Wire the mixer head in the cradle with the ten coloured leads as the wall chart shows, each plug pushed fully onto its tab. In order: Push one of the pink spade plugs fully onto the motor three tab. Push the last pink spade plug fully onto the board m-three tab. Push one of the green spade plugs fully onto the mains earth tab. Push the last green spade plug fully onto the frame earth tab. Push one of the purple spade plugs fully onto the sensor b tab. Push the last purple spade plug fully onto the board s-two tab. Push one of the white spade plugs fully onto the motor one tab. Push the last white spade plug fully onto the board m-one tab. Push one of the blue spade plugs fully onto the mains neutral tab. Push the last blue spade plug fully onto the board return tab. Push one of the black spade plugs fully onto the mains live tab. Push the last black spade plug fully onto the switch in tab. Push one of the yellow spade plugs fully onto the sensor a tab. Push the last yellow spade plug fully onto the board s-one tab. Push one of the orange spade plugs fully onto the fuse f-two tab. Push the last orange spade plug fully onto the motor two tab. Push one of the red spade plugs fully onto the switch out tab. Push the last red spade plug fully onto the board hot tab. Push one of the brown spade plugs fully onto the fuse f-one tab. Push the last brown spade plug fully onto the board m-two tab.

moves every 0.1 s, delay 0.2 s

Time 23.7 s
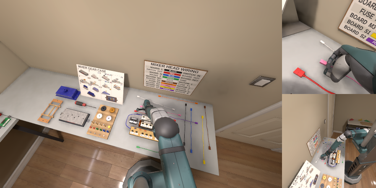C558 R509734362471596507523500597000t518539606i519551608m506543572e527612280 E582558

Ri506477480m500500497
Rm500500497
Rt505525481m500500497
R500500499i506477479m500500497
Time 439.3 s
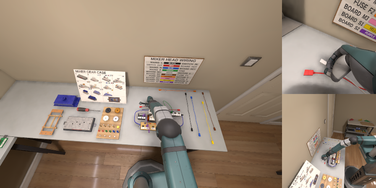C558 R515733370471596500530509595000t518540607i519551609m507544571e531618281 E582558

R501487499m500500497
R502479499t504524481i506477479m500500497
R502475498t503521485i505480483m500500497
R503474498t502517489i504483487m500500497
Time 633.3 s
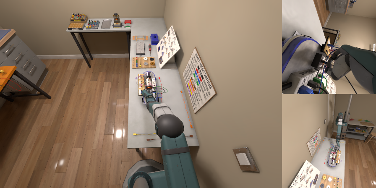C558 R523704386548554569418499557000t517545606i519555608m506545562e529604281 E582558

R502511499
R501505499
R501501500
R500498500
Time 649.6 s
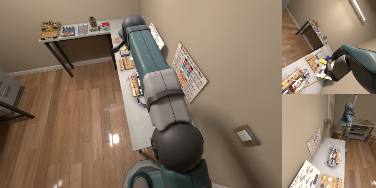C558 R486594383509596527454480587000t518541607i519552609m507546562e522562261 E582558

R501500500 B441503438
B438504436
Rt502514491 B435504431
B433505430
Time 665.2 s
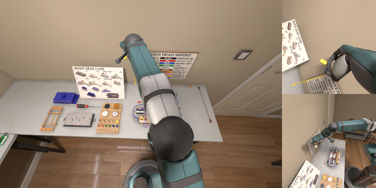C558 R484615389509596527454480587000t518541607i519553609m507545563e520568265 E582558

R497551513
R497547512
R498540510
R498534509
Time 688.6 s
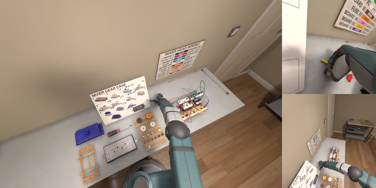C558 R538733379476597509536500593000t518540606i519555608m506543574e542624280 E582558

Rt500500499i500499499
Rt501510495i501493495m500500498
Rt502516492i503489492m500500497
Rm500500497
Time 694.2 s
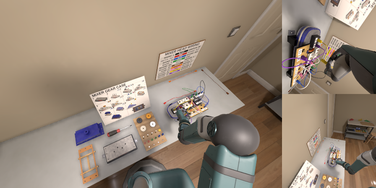C558 R586686331577534554440511579000t518541607i520551608m506545563e559572268 E582558

hold
R500500500
hold
hold
hold
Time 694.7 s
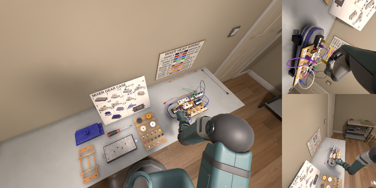C558 R587688331578533553440512579000t518541607i520551608m506545563e561576269 E582558

R500503499505500498500
R500507499511500497500
R499512498516500496500t502516490i502486491
R499514498518500495500t502515491i502488492
R499515498513500496500t502516489i502486490
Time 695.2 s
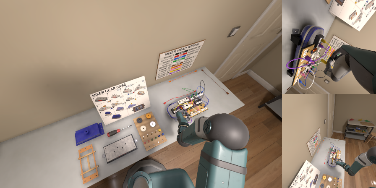C558 R587689331578527556441507580000t518541607i520551608m506545563e561581272 E582558

R499514498507500497500t503519487i503484488
R499511499t503518487
R499508500t502515490i502487491m500500499
hold
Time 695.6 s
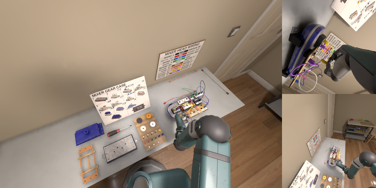C558 R586696330580512560441495580000t518541607i520551608m506545563e563599276 E582558

hold
R500500499
Rm500500501
hold
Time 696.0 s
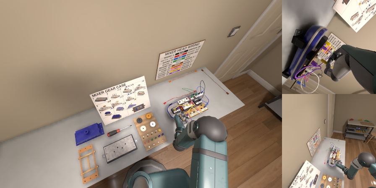C558 R586697330579511560441495580000t518541607i520551608m506545562e563600277 E582558

hold
R501504500
R502508499
hold
R500502500
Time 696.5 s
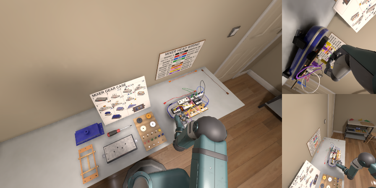C558 R587699330580511559441495580000t518541607i520551608m506545563e563601277 E582558

R500502500
R500505500
R500506500
R500505500
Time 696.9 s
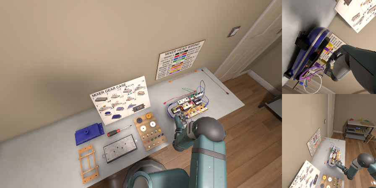C558 R587700330580511559441495580000t518541607i520551608m506545563e563602277 E582558

R500504499t502516489i502486490
Rt503519487i503484488
Rt503521484i504482485
Rt504523482i505480483
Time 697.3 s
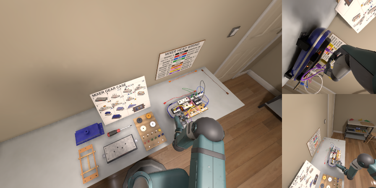C558 R587701331580511559441495580000t518541607i520551608m506545563e563604277 E582558

Rt505525479i506478481
Rt505527477i506476479
hold
R500504500
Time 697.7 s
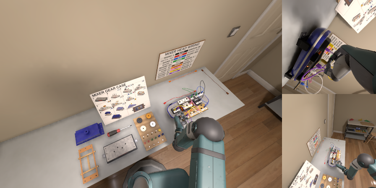C558 R587701330580511559441495580000t517541607i519551608m506545563e563604277 E582558

R500506500
R501507500i506476478
hold
R500507500
hold
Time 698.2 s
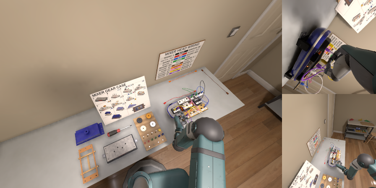C558 R587701331580511559441495580000t517541607i519551608m506545563e563604278 E582558

hold
R499507499
hold
R499507499
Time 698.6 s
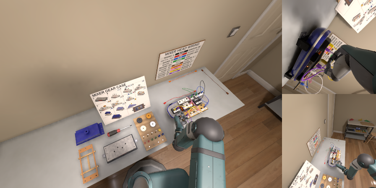C558 R587701331580511559441495580000t517541607i519551608m506545563e563604278 E582558

hold
R501507500
R503507501
hold
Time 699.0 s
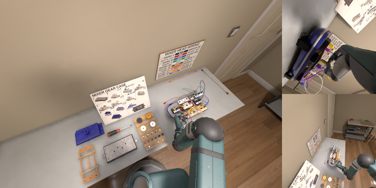C558 R587701331580511560441495580000t517541607i519551608m506545563e563604278 E582558

hold
R499507499
R498507498
R498507498
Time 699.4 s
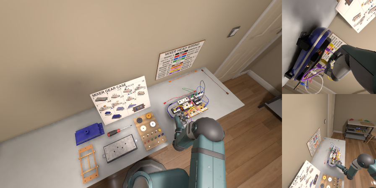C558 R588701331580511559441495581000t517541607i519551608m506545563e564604278 E582558

R499507499
R501507500
R503507501
hold
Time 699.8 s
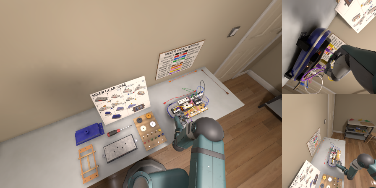C558 R587701331580511559441495580000t517541607i519551608m506545563e563604278 E582558

R501507500500500500500
R500507500
R499507499
hold
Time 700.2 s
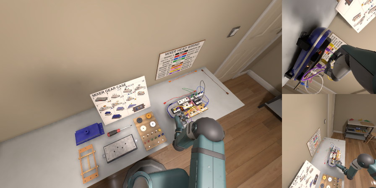C558 R588701331580511559441494581000t517542607i519551608m506545563e564604278 E582558

hold
hold
R500509500
R500511500
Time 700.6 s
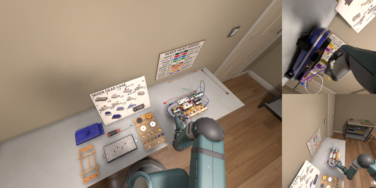C558 R587701331580511559441494580000t517541607i519551608m506545563e563605278 E582558

R500512499
R500514499
hold
R499514499t506527476
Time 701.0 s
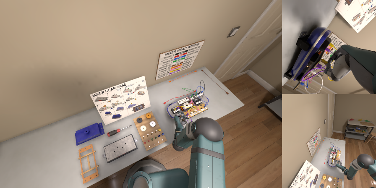C558 R587701332580510559441494580000t517542607i519551608m506545563e564605278 E582558

hold
hold
hold
R500516498
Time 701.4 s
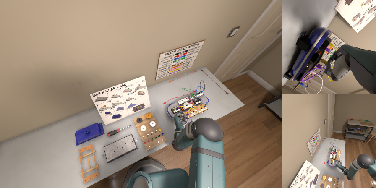C558 R587701332580510559441494580000t517542608i519551608m506545563e564605278 E582558

R500517497
hold
hold
hold
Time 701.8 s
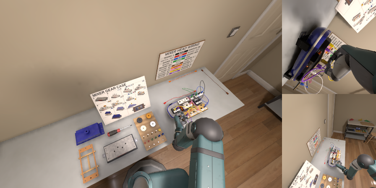C558 R588701332580510559441493580000t517542608i519552608m506545563e564606279 E582558

R499518498
hold
hold
hold
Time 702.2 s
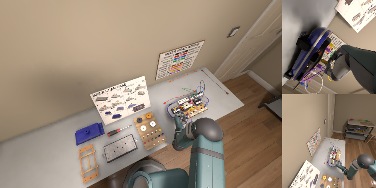C558 R588701332580510559441493580000t517542608i519552608m506545563e564606279 E582558

Rt506527476
hold
hold
hold
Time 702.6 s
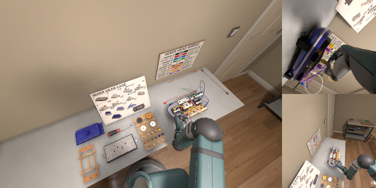C558 R588701332580510559441493580000t517542608i519552608m506545563e564606279 E582558

hold
R499518497
hold
hold
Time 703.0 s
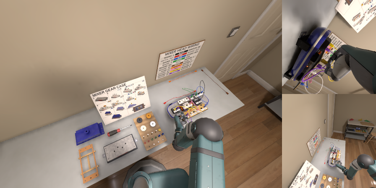C558 R588701332580510559441493580000t517542608i519552608m506545563e564606279 E582558

hold
hold
R500512499
hold
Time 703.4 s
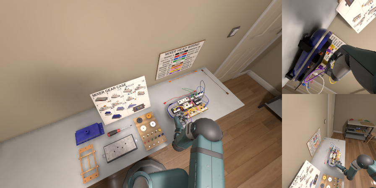C558 R587703331580510559441494580000t517542608i519552608m506545563e564607278 E582558

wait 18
R500514499
R500515499
hold
hold
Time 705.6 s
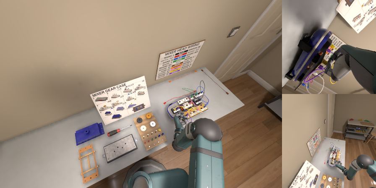C558 R587703331580510560441493580000t517542607i519552608m506545563e564607279 E582558

R500510499
R500504499
R500500500
R500497500
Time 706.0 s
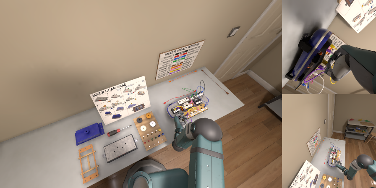C558 R587703331580511559441494580000t517542607i519552608m506545563e563607278 E582558

R500497499500500500500
Rt505526478i506476479
R500498500i506476478
Rt506527476i506475477
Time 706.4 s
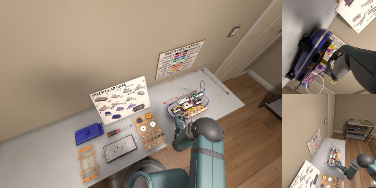C558 R587702330580512559441495580000t517542607i519551608m506545563e563605277 E582558

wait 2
R500500500
R500501500t506527477
R500501500t504519485i504483485m500499502
Rt502504494i501498495m500499506
Rt501490499i499510499m500499510
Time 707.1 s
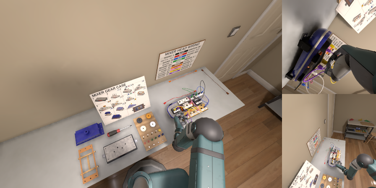C558 R587702330580511559441494580000t517542607i519551608m506545563e563605277 E582558

Rt500488500i498513500
Rt500487501i498513501m500500506
Rt500494501i499505501m500500502
R500501499t500499500
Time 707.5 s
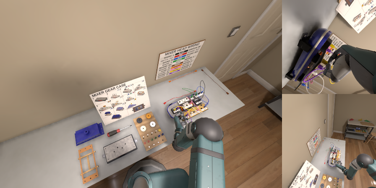C558 R587702330580511559441494580001t518535606i519559607m507544572e563605277 E582558

R499500498
R495497495500499500500i500499500
R489491492
R486481490500498503500
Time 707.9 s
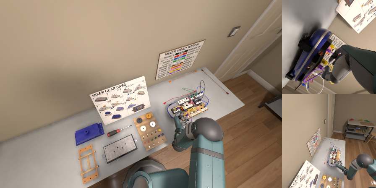C558 R587702330580511559441495580009t518530607i518564608m507544574e563605277 E582558

R487472490499499508500
R491463493497501516500
R495459496496503524500
R499464499494505529500
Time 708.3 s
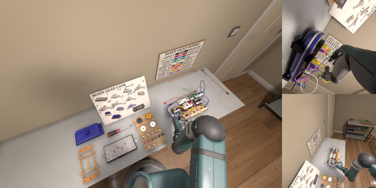C558 R581693326577519561440491579009t518530606i518564608m507544574e560590275 E582558

R502473501493508530500
R504479502493509530500
R505482503493511529500
R505485504493512527500
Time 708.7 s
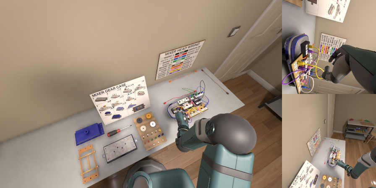C558 R580682325568550553452477584009t518530606i518564608m507544574e559571267 E582558

R504486503493512525500
R504487503493512522500
R504489503494511520500
R504491502495511517500
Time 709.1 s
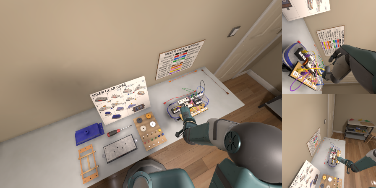C558 R581676326550579537477471593009t518530606i518564608m507544574e558556256 E582558

R503492502496510515500
R502493502497508512500
R502495501497507509500
R502496501497505507500
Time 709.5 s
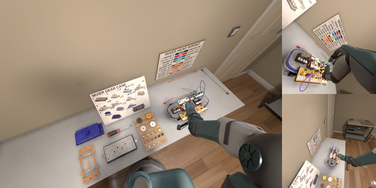C558 R582673327532592523500475597009t518530606i518564608m507544574e557550250 E582558

R502497501498504505500
hold
hold
hold
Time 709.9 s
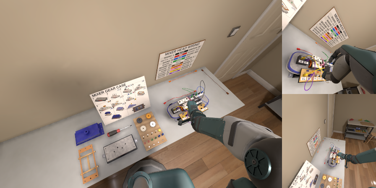C558 R582671327523596517511480597009t518530606i518564608m507544574e557549248 E582558

B501500501
B505500502
B511500505
B518500507
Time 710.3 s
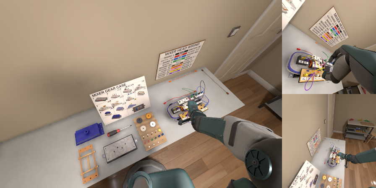C558 R583671327523596517511480597009t518530606i518564608m507544574e557549248 E582558

B523500510
B529500512
B534500515
B539501517
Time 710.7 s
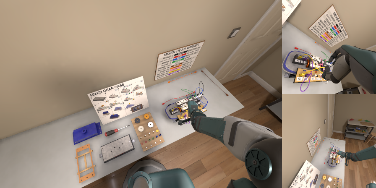C558 R583671327523596517511480597009t518530606i518564608m507544574e556549248 E582558

B544501519
B549501520
R500500500 B554501521
B558501523
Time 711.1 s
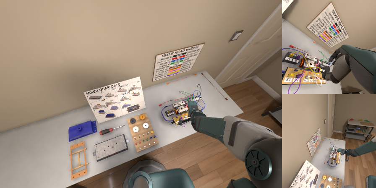C558 R583671327523596517511480597009t518530606i518564608m507544574e555549248 E582558

B561501525
B564502527
B567502529
B570502528
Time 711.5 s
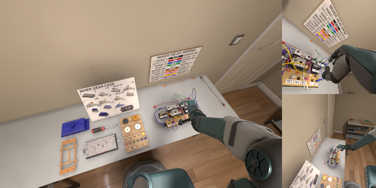C558 R582671327523596517511480597009t518530606i518564608m507544574e554549247 E582558

B572502528
B573502530
B574502530
B575502530
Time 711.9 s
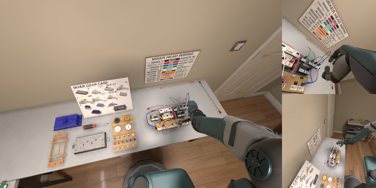C558 R582671327523596517511480597009t518530606i518564608m507544574e554549247 E582558

B575502531
R500500500 B575502531
B574502530
B573502530
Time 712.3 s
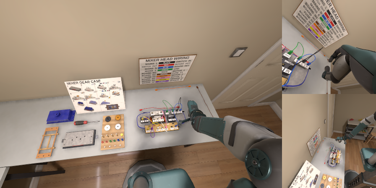C558 R582671327523596517511480597009t518530606i518564608m507544574e554549247 E582558

B571502529
B569502528
B566502527
B563502526
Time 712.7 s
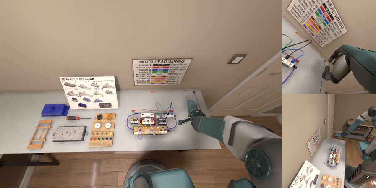C558 R582671327523596517511480597009t518530606i518564608m507544574e554549247 E582558

B559502524
B556502522
B552501519
B548501517
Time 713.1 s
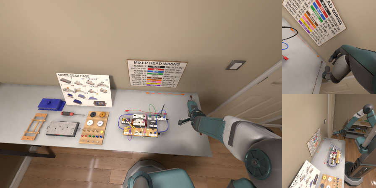C558 R582671327523596517511480597009t518530606i518564608m507544574e554549247 E582558

R501500500 B542501517
B537501516
B532501513
B527501510
